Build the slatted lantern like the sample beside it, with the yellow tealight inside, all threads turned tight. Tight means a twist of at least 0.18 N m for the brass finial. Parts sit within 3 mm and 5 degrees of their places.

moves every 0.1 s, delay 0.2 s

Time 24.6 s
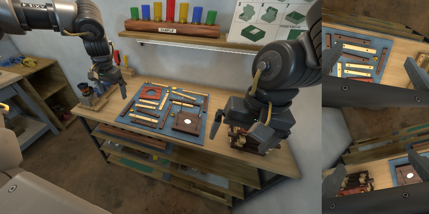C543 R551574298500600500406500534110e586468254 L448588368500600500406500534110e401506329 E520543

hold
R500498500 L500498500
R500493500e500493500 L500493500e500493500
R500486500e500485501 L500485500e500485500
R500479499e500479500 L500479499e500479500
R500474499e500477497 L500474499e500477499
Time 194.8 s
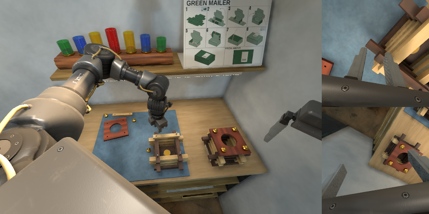C546 R581573285500600500427500568110e610476233 L496650357499600509555508417031e444554364 E532546

L481503513504481498500
L482503513504481498500
L481505513504481498500
L481505512504481497500
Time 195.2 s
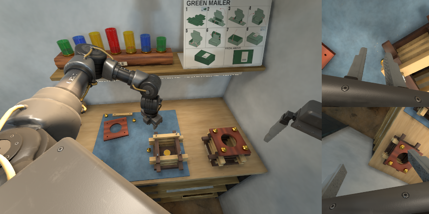C546 R581573285500600500427500568110e610476233 L488650362498599514576510435031e437554363 E532546

L482506512504481497500
L482506512504481497500
L482506512504482497500
L482506512504482496500
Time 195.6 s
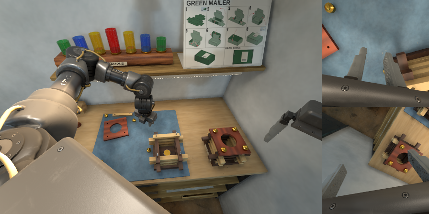C546 R581573285500600500427500568110e610476233 L480653368497598519591510460031e429556362 E532546

L482506512504481496500
L482506512504481496500
L481506512504482496500
L482506513504482496500
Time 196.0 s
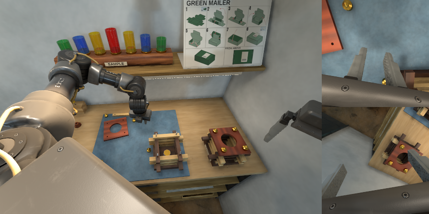C546 R581573285500600500427500568110e610476233 L473655373497597524599506487031e422558360 E532546

L482506512504482495500e486502494
L482506512505482495500e484502494
L482506512505482495500e485502494
L482506512504482494500
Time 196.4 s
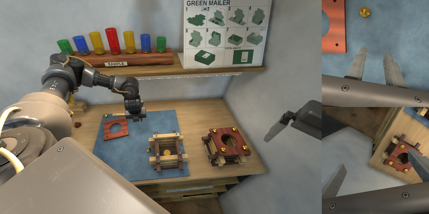C546 R581573285500600500427500568110e610476233 L465658378496596528599500514031e415560357 E532546

L481506512504482494500
L481506512505482494500
L482506513505482494500
L482506512504482494500
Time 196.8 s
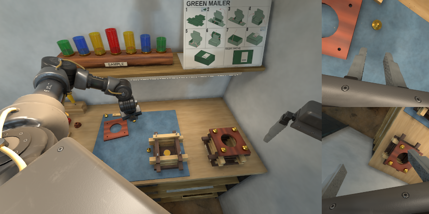C546 R581573285500600500427500568110e610476233 L457661383495594533592491539031e409561354 E532546

L482505512505482493500
L482506512505482493500
L482506512505482493500
L482506512504483493500
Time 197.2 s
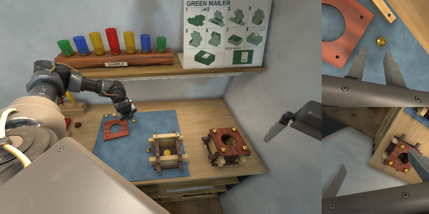C546 R581573285500600500427500568110e610476233 L449664389495592538577480561031e403563351 E532546

L482505512505483492500
L481506512505483492500
L482506512505483492500
L482506512505483492500
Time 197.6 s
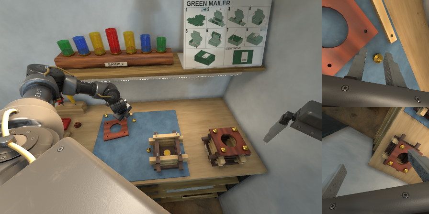C546 R581573285500600500427500568110e610476233 L442666394494590542556468576031e398565348 E532546

L482505511505483492500
L482505512505483491500
L482506512505483491500e495502496
L482506512504484491500e496501497
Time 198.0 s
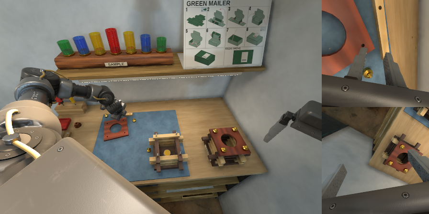C546 R581573285500600500427500568110e610476233 L434669399493588547531457585031e395566345 E532546

L484505511504485492500
L486504509504488493500
L492502505503493495500
hold
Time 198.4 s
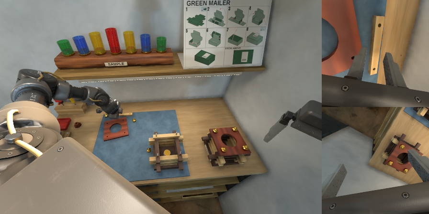C546 R581573285500600500427500568110e610476233 L427671404492586551505449586031e393567343 E532546

hold
hold
L500500500
hold
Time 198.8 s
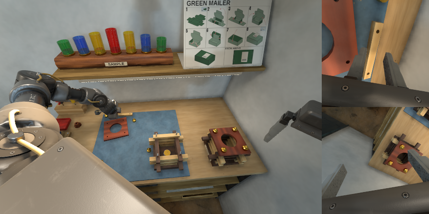C546 R581573285500600500427500568110e610476233 L425672406493585553497447585031e392568343 E532546

Le498505497
Le495510493
Le494511492
Le494511492
Le495513492
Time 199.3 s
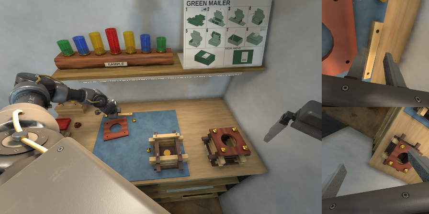C546 R581573285500600500427500568110e610476233 L424672406493585553497447585031e390570341 E532546

Le495513491
Le496514491
Le496513491
Le497514491
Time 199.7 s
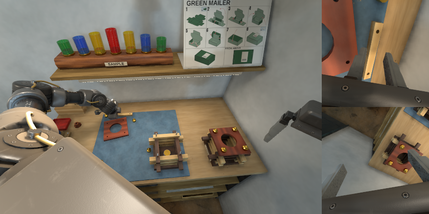C546 R581573285500600500427500568110e610476233 L424672406493585553497447585031e388574338 E532546

Le497514491
Le497515490
Le498516490
L501500500e499518489
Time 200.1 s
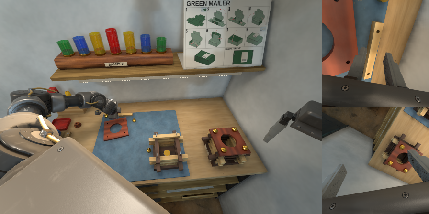C546 R581573285500600500427500568110e610476233 L424672406493585553497447585031e386580334 E532546

Le500520488
Le501521487
Le501521487
Le503523486
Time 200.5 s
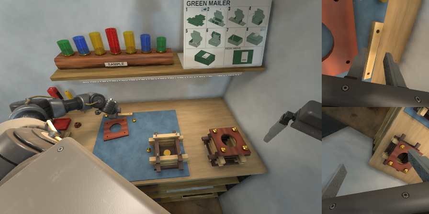C546 R581573285500600500427500568110e610476233 L425672406493585553497447585031e386588329 E532546

Le505525485
Le507527484
Le510528484
Le512529484
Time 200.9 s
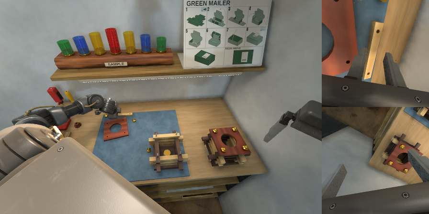C546 R581573285500600500427500568110e610476233 L425672406493585552497447585031e387597323 E532546

Le515529484
Le518529484
Le520528484
Le517522488
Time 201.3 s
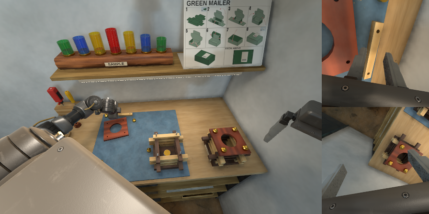C546 R581573285500600500427500568110e610476233 L425672406493585552497447585031e391609316 E532546

hold
hold
hold
L501503502495499500500
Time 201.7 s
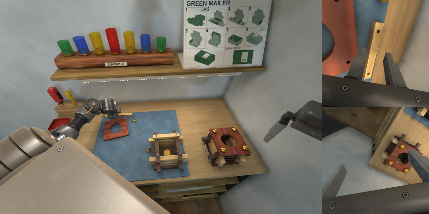C546 R581573285500600500427500568110e610476233 L424672406493585552497447585031e397618311 E532546

L503507505489499499500
L505509507485500498500
L506509508483500498500
L506509507483500498500
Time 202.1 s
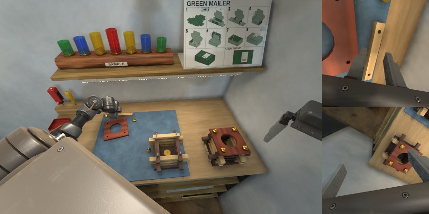C546 R581573285500600500427500568110e610476233 L425673407493588546496453588031e402617316 E532546

L506509506483500497500
L505509506483500497500
L505508506484500498500
L504510504487500499500
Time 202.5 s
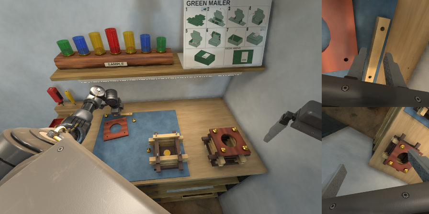C546 R581573285500600500427500568110e609476233 L427678409497597524495476597031e413611331 E532546

L501512501490500499500
L499512500493500499500
L499509499496500500500
L499505499498499500500
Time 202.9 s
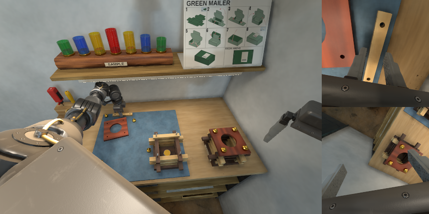C546 R581573285500600500427500568110e609476233 L429682411500600504495496600031e423600345 E532546

hold
hold
L500500500500500500480
hold
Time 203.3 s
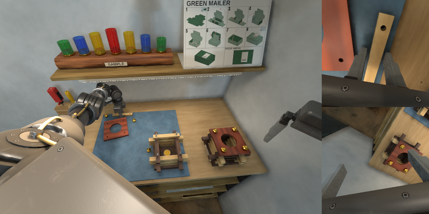C546 R581573285500600500427500568110e610476233 L429684411500600500494500600031e426596349 E532546

hold
hold
hold
hold
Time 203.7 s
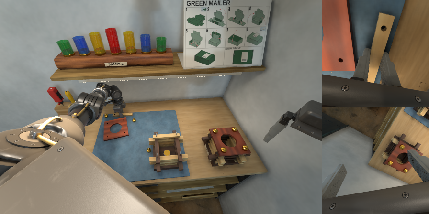C546 R581573285500600500427500568110e610476233 L429684411500600500494500600019e426596349 E532546

L501491496501500500500
L502483492503500501500
L501484484506500501500
L502491476509500501500
L503495472511500501500
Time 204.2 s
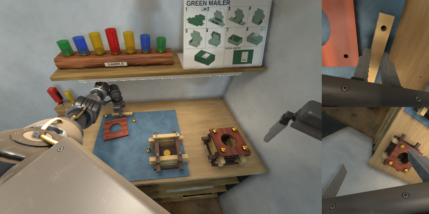C546 R581573285500600500427500568110e609476233 L429680409499600504494496600019e423599346 E532546

L504496469513500501500
L504495464515500502500
L506492459516500502500e470527444
L511488455515499502500e465512451
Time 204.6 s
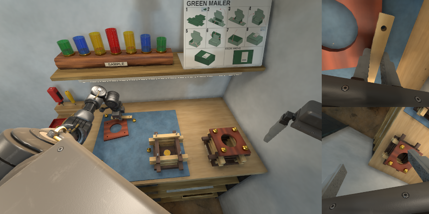C546 R581573285500600500427500568110e610476233 L431678398497598521495479598019e413613329 E532546

L518486455512500501500e466498467
L524485462507500500500e472482496
L526484469e474462526
L524485474e480450542
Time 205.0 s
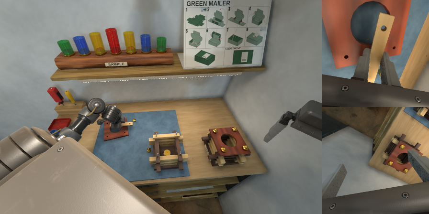C546 R581573285500600500427500568110e610476233 L436673380494592540495460591019e399620310 E532546

L519488478e489451544
L516490480498500500500e497456542
L514489481e505459540
L514488481498500499500e512460538
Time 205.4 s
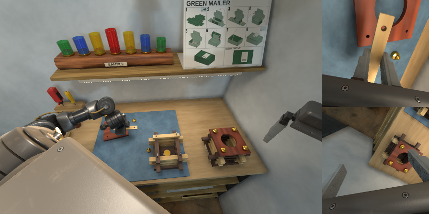C546 R581573285500600500427500568110e609476233 L446667369494591541495459591019e391603322 E532546

L514489482e517462536
L514490483498500500500e523465535
L515489484e529467534
L515489484498499500500e534468532
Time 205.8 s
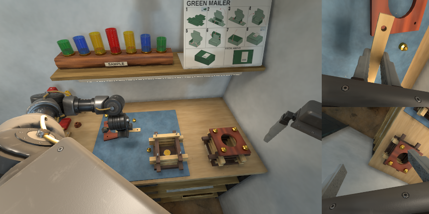C546 R581573285500600500427500568110e610476233 L452663362495592540495460592019e396587339 E532546

L516488482e542467533
L519486477498500500500e557463533
L522484474e571461533
L526481472498499501500e586463527
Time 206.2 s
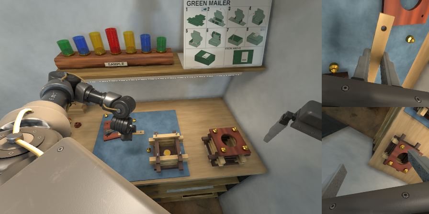C546 R581573285500600500427500568110e610476233 L459658354496592538494462592019e410573352 E532546

L532479467497499501500e602463518
L536478465497499501500e602467506
Re501500501 L538481466495500500500e594463495
L540485467493500499500e589448483
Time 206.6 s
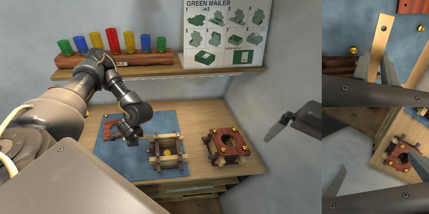C546 R581573285500600500427500568110e610476233 L470651342496594535493465593019e444558363 E532546

L542488469490500499500e561451482
L549489470487500498500e526469489
L553496472483500497500e495496501
L553499478482500497500e488506505
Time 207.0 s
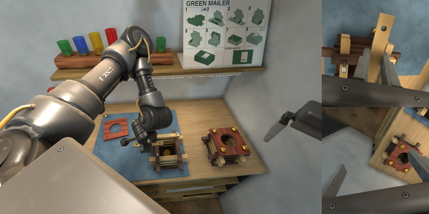C546 R581573285500600500427500568110e609476233 L487644329496597525493475596019e479540358 E532546

L544500485484500497500
L531501489489500497500
L517500493494500498500
hold
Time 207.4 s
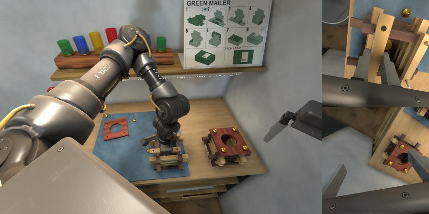C546 R581573285500600500427500568110e610476232 L507643320499600503492497600019e478539358 E532546

hold
hold
hold
hold
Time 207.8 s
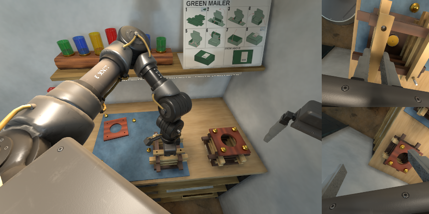C546 R581573285500600500427500568110e610476233 L509643320500600500492500600019e477540359 E532546

hold
L501502501
L502504502
L501505502
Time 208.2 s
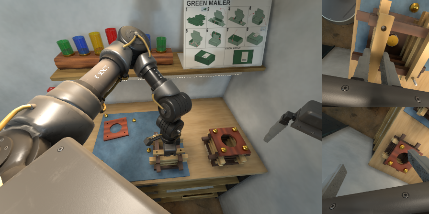C546 R581573285500600500427500568110e610476233 L509643319500600500492500600019e477540359 E532546

L501505501
L500506500
L500506500
L500505500
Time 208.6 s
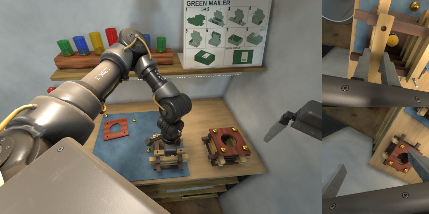C546 R581573285500600500427500568110e610476233 L510646320500600500492500600019e477542359 E532546

L500505500
L500505500
L500505500
L500505500
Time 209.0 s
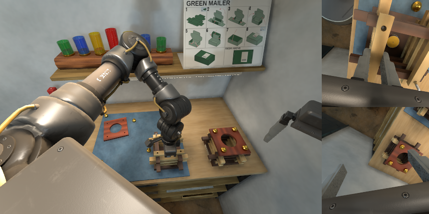C546 R581573285500600500427500568110e610476233 L510648320500600500492500600019e477544359 E532546

L499506500
L499506500
L500505500
L500505499
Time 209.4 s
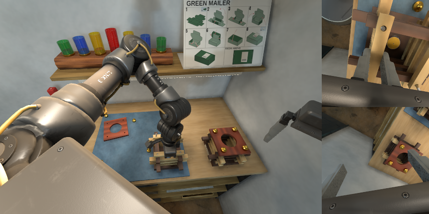C546 R581573285500600500427500568110e610476233 L510651320500600500492500600019e478546359 E532546

L500505499
L500505500
L500505500
L500506500
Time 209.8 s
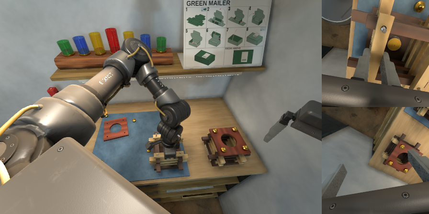C546 R581573285500600500427500568110e610476233 L510653320500600500492500600019e478549359 E532546

L500505500500499500510
L500503500500499500509
L500501500500500500500
hold
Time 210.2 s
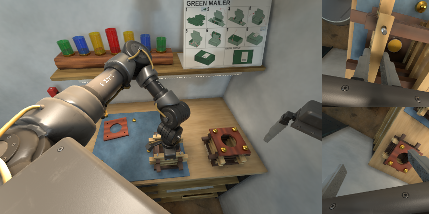C546 R581573285500600500427500568110e610476233 L510655320500600500491500600024e478551359 E532546

hold
hold
L496491500500500500521
L489484500500499500500
L472485502500498500500e478486506
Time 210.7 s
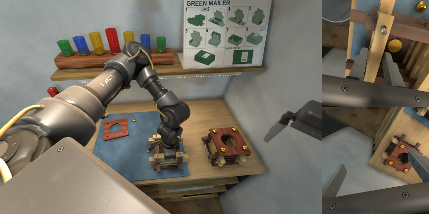C546 R581573285500600500427500568110e610476233 L509655320500600500492500600028e478551359 E532546

L455492504500498500500e462492509
L446499507500497500500e442509511
L445503512500497500500e431515510
L447507518500497500500e423517503
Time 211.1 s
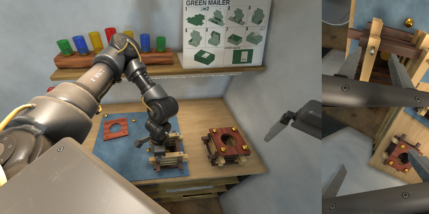C546 R581573285500600500427500568110e609476233 L499649321500600500489500599049e468546362 E532546

L450511522500497500500e419517496
L453512526500497500500e420513488
L455514529500497501500e430507484
L457514531500497500500e435507478
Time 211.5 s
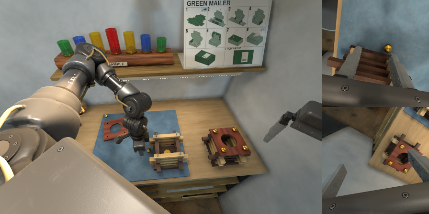C546 R581573285500600500427500568110e610476233 L475653329500600500484500599049e437553363 E532546

L458515532500497500500e440510475
L457515533501497500500
L458516533501497500500
L459515533501497500500
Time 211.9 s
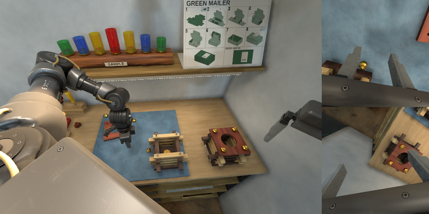C546 R581573285500600500427500568110e610476233 L456659343500600499480501598049e408557354 E532546

L458515533500497500500
L458515533500497500500
L459515531500497500500
L468511524501498500500e494499495
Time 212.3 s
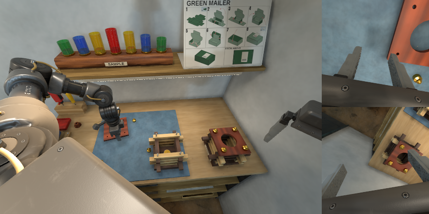C546 R581573285500600500427500568110e610476233 L438666357500600499476501597049e393558345 E532546

L478507517501498500500e496498497
L490503509
hold
hold
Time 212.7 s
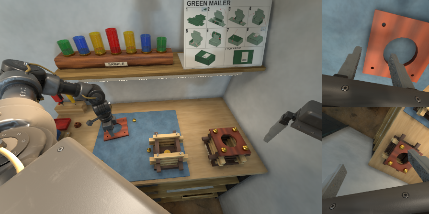C546 R581573285500600500427500568110e610476233 L426670366500600500472500596049e389558342 E532546

hold
L500500500
L501503500
L503509501
